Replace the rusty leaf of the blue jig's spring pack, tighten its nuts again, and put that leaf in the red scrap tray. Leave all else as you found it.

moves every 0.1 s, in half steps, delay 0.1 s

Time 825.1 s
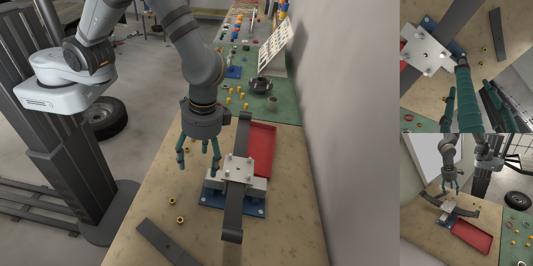C542 R507621349499600499473499404095e469507372

R588488527509496496500
R586498526507496496500
R581502525507496496500
R566502520505498497500
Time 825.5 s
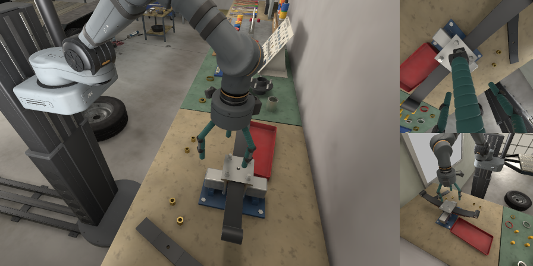C542 R525617355501600505476505403123e478515374

R546502512503500497500
R526518506
R511538502
R504548501
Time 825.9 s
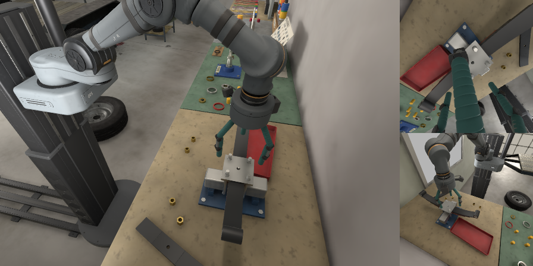C542 R536618358501600508477508403123e484523374

R502546500
R500536500
R500526500500498500473
R500516500
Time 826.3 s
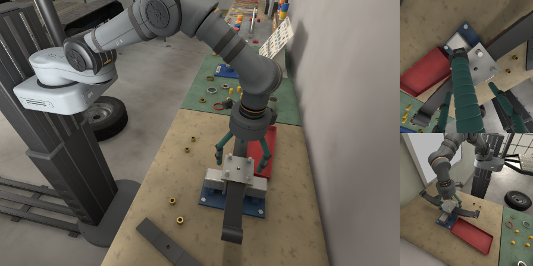C542 R536629358502600508477509403123e487528373

R500508500
hold
R500502500
hold
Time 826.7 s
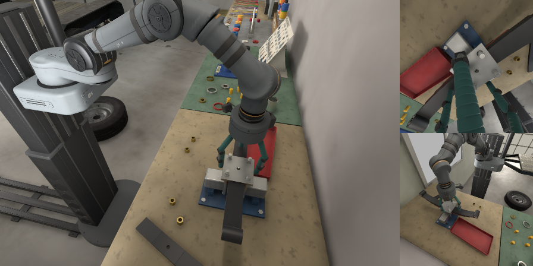C542 R536630358501600508478508403111e487529373

hold
hold
hold
hold
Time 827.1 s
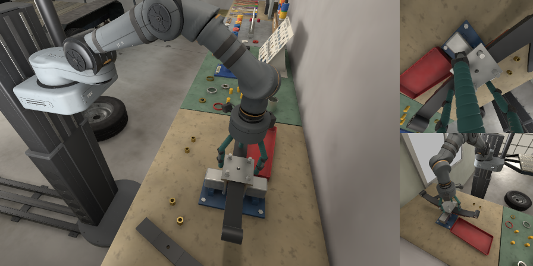C542 R536630358501600508478508403110e488529373

hold
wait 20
R500488500
R500472500
R500458498
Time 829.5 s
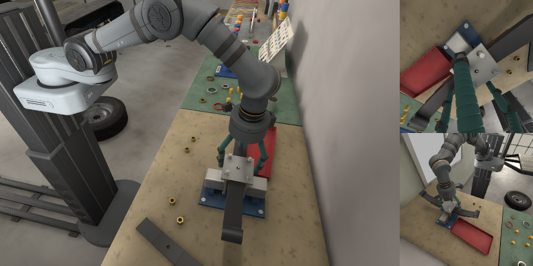C542 R536629358501600509478509403110e487529373

R498454500
R496448511
R490444527
R478446554500500500500
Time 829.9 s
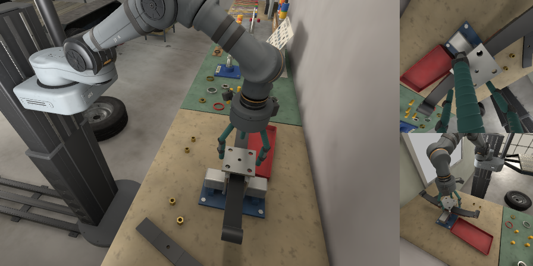C542 R535618360502600509478509403110e484521375

R467452579
R460464595
R457474600
R459488598
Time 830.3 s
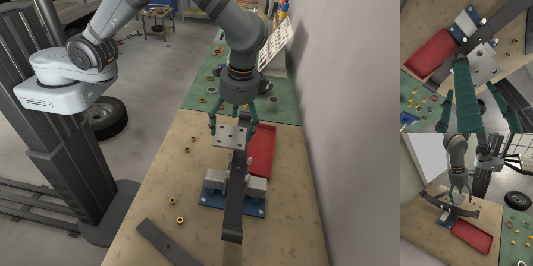C542 R529611377503600509478509403110e478511384

R460500593
R461522591
R463540588
R464554586
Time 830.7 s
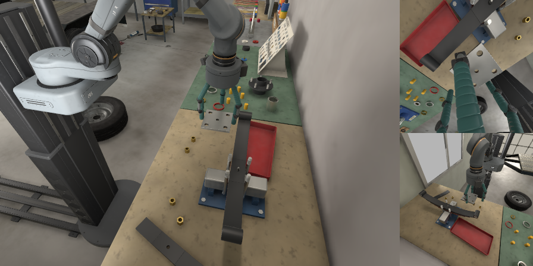C542 R519615400502600509478509403110e473503400

R465560582
R466564577
R466564577
R466564577
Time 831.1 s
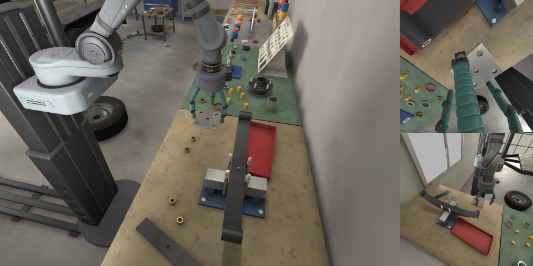C542 R513628416502600509477509403110e477506408

R466566577
R466564577
R466564577
R468564577
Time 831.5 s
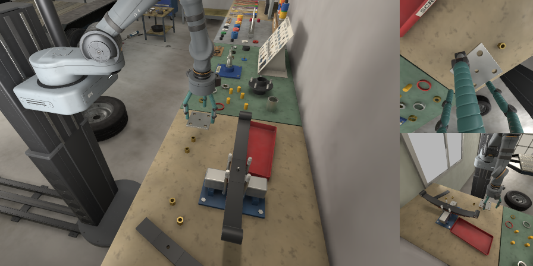C542 R507643433502600509477509403110e483513422

R470564575
R474558559
R479550544
R487538525
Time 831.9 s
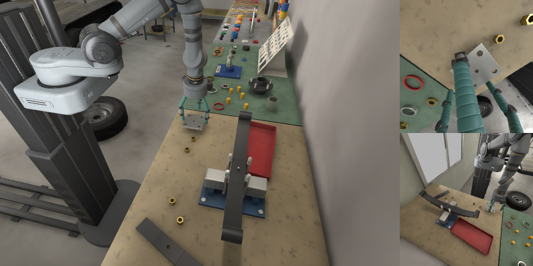C542 R501658448502600508477508403110e486525436

R494524512
R499510504
hold
hold
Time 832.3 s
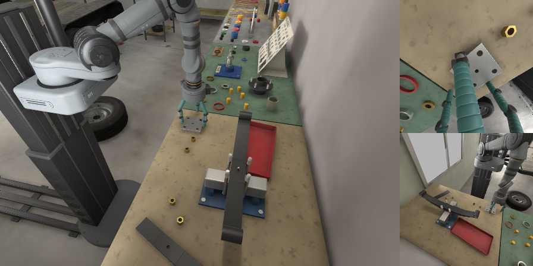C542 R500663450502600509477509403110e486532438

hold
hold
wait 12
R498500500
R498504500
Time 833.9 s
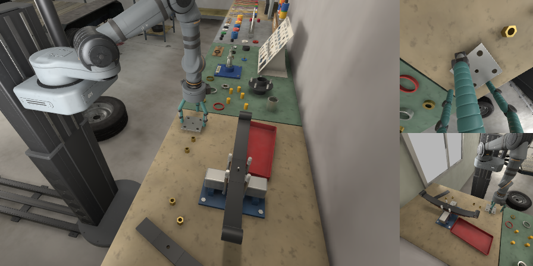C542 R500663451502600509477509403110e486532437

R498506498
R500508498
R500506498
hold
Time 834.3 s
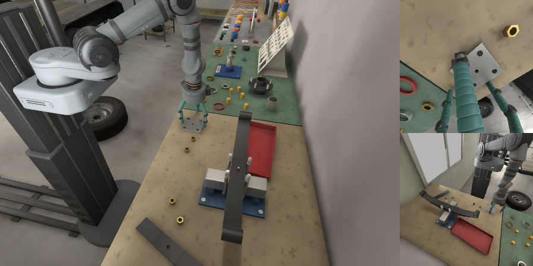C542 R500664451502600509477509403110e486533438

hold
R500504500500498498500
hold
hold
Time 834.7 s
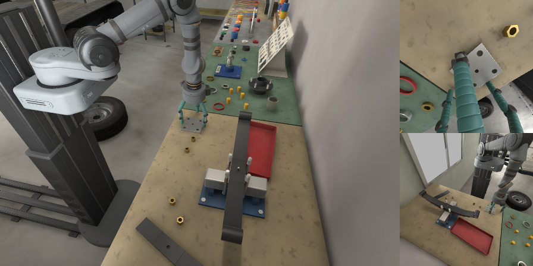C542 R499664451501600509478509403110e486533438

hold
hold
hold
hold
R500500500500500500500
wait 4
R500500500500500500513
hold
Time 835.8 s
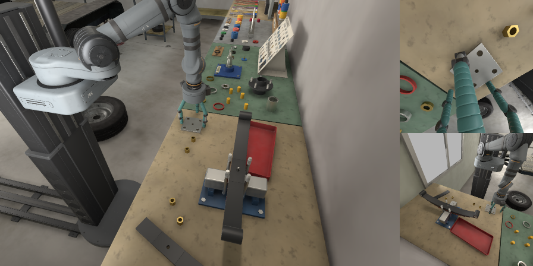C542 R499664451501600509478509403110e486533438

hold
hold
hold
hold
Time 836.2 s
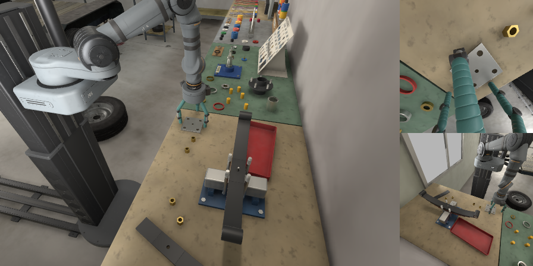C542 R499664451501600509478509403123e486533438

R500492500
R500476500
R503460493
R508448482
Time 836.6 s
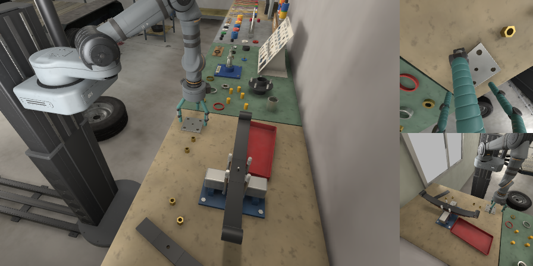C542 R499661450501600509478509403123e486531438

R514442464500500500460
R520440444500500500460
R525438431500502500460
R526438424500502500460
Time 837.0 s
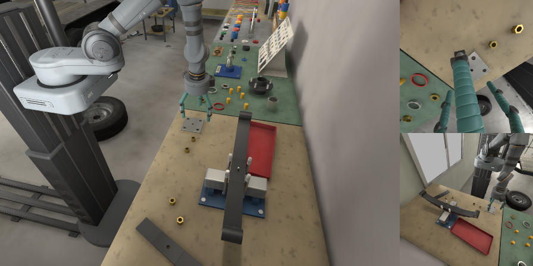C542 R504645439502600510478510403107e484516428

R527438420500500500460
R531438419498500500465
R531438421
R531438421500500500500
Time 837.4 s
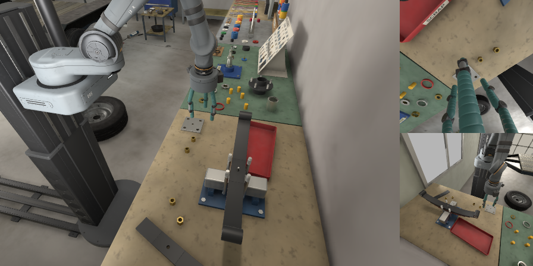C542 R510633424503599510478510403075e480509418

R532436423
R532436423
R532438425
R531446427500502502500
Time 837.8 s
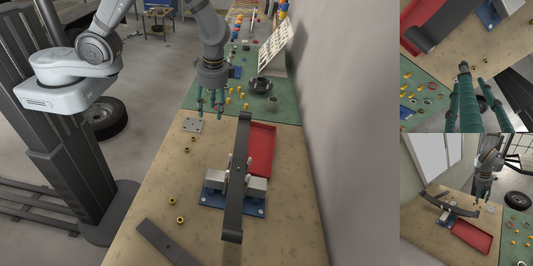C542 R516619408503599510478511403063e474503406

R531460427
R532480425502500500500
R535494418
R537504412
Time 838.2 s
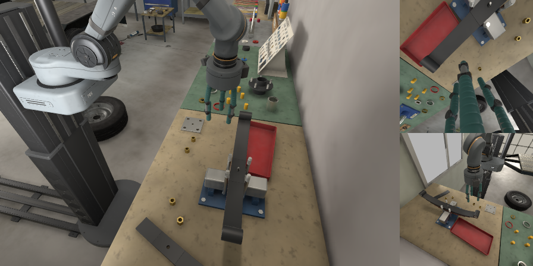C542 R523611389502599512478512403063e474505392

R540510407
R542512404
R540516407502500498500
R534522414
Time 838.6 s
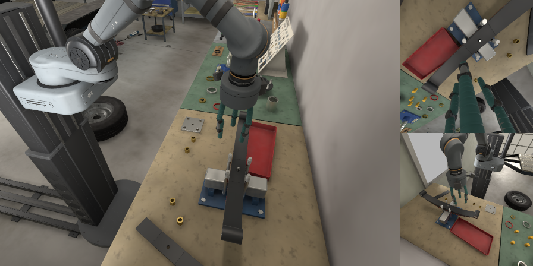C542 R531613371502599512478512403063e479513382

R527530430
R519542459
R511552483
R505550497
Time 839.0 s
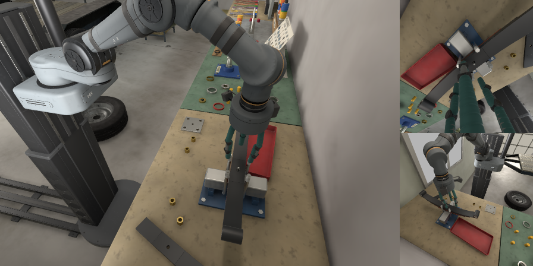C542 R536623358502599513478513403063e485526371

R502542500
R500532500
R500522500500500500481
R500510500
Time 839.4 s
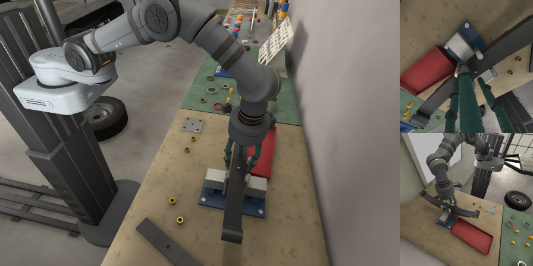C542 R536631357502599513478513403062e487530370

hold
hold
hold
hold
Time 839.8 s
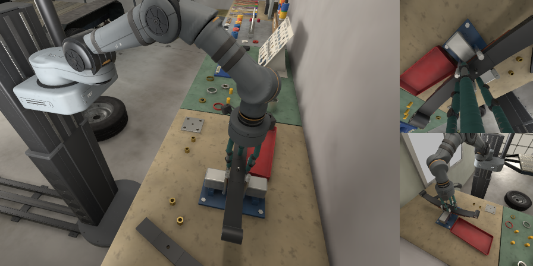C542 R536630358503599513478513403054e487530370

hold
hold
hold
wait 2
R500492498
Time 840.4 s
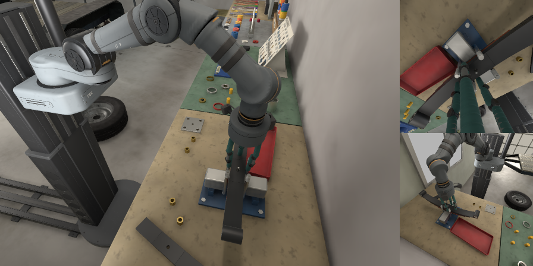C542 R536630358503599513478513403053e487530370

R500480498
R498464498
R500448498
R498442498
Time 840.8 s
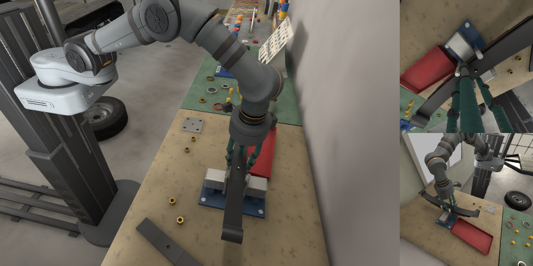C542 R536626357503599514478514404053e486527370

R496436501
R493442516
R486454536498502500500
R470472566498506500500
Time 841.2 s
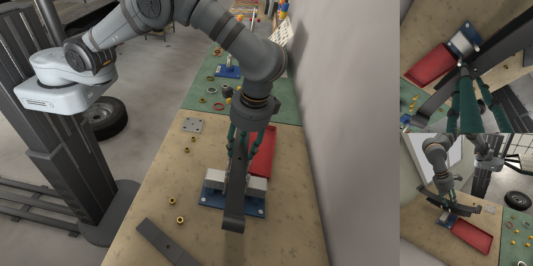C542 R535616361503599514477514404055e482520374

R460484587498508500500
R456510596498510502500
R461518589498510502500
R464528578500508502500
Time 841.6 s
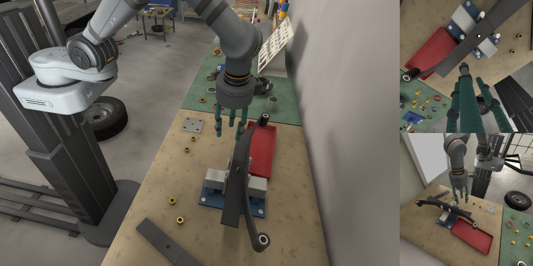C542 R527615378504599512471512405052e478511384

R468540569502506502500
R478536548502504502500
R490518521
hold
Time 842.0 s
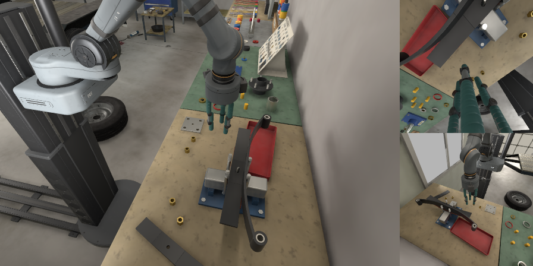C542 R522622391504599512467513406044e477508392

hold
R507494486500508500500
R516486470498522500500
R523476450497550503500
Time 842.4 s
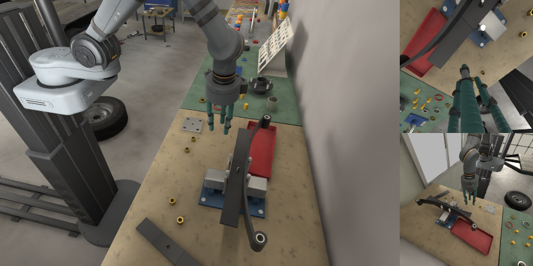C542 R523621389505599512463513408044e477508392

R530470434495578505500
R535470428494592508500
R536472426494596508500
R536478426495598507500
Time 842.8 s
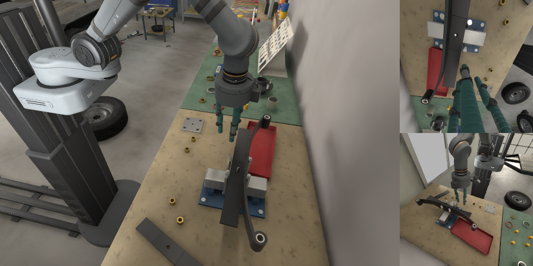C542 R529614374505600505417507444044e478510388

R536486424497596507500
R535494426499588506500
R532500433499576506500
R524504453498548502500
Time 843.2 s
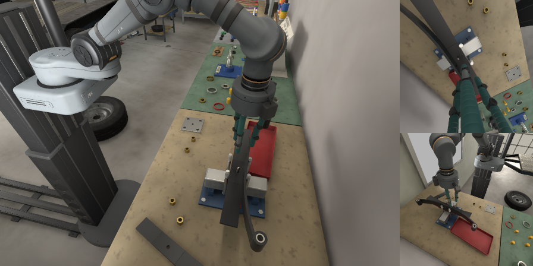C542 R537612358501600503401501510044e484519381

R514508472500520500500
R506504488500506498500
hold
R502500502
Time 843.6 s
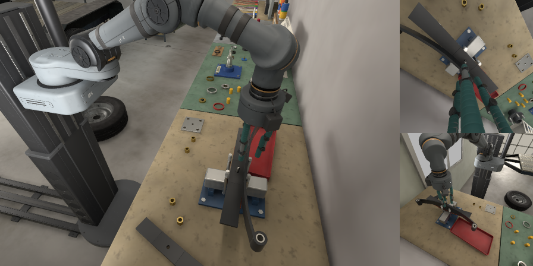C542 R539613353501600503404500526044e487526376

hold
R502502500500500500497
R500510500500500500497
R500522500
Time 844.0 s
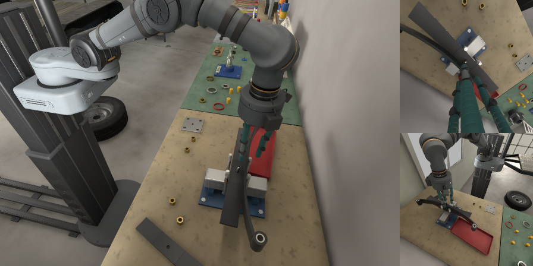C542 R539613353501600502404500526042e487526376

R502532500
R502536500
R500538500
R500536500
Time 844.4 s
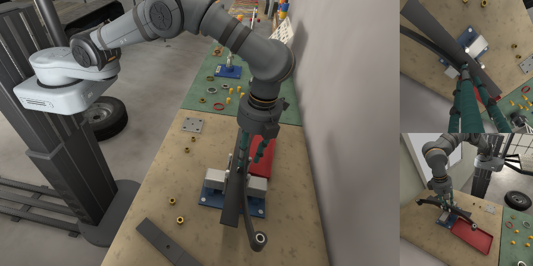C542 R539621353501600502404500526041e488529376

R500528502
R500520502
hold
hold
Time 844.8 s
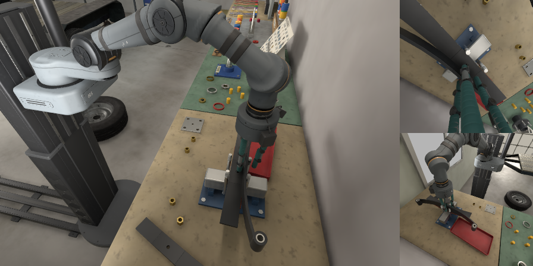C542 R539626353501600502404500526041e489532376

R500500498500500500460
hold
hold
hold
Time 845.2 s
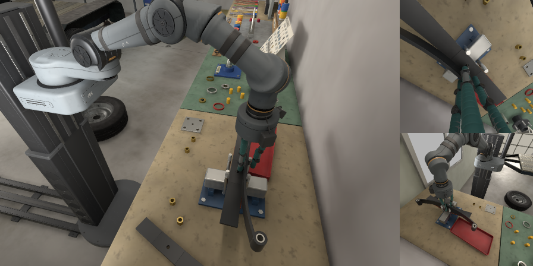C542 R539626353501600502404500526029e489532376

hold
hold
hold
hold
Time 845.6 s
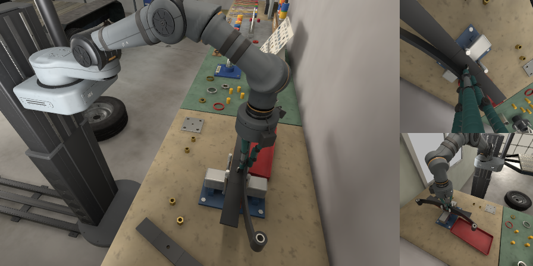C542 R539626353501600503403500526014e489532376

hold
hold
hold
hold
R500492498
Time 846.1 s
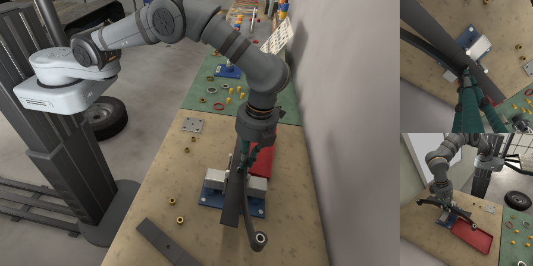C542 R539626353501600502403500526014e489532376

R500482498
R500470498500500500500
R502458500
R502450502
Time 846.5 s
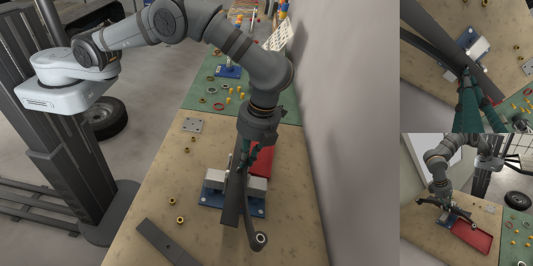C542 R539624352499600503404498526014e489531375

R502438502
R500440500
R500448502
R492460510
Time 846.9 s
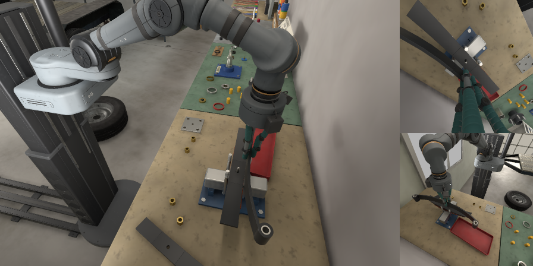C542 R539614353500600503403499526014e487528376

R488468521499500496500
R478478540498502492500
R471486554495502487500
R465490563493504479500
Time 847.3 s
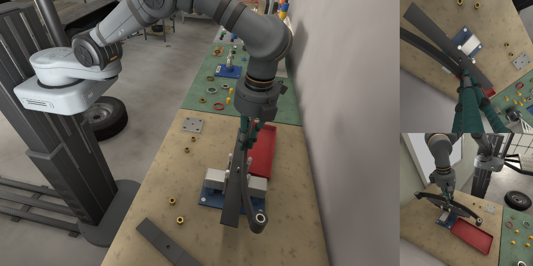C542 R537610358503600502404503527014e484520380

R464490566492508473500
R465490563489508472500
R466492559489506472500
R470496556490504476500
